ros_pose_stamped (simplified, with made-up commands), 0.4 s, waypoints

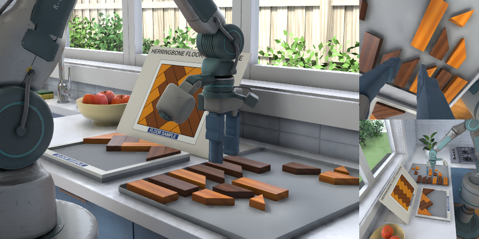R 492 99 66, -1 2 -100, -92 -39 0, 44. Base. Camera -115 -853 379, 47 86 -20, 88 -48 -1
pose: {position: {x: 0.4922, y: 0.0991, z: 0.0664}, orientation: {x: -0.835, y: 0.550, z: 0.009, w: 0.006}}
gripper: {position: 0.0435}
base: {forward: 0.0000, left: 0.0000, turn_left: 0.000}

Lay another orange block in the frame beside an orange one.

pose: {position: {x: 0.5167, y: 0.0065, z: 0.0532}, orientation: {x: -0.785, y: 0.620, z: 0.004, w: -0.001}}
base: {forward: 0.0001, left: -0.0002, turn_left: 0.000}
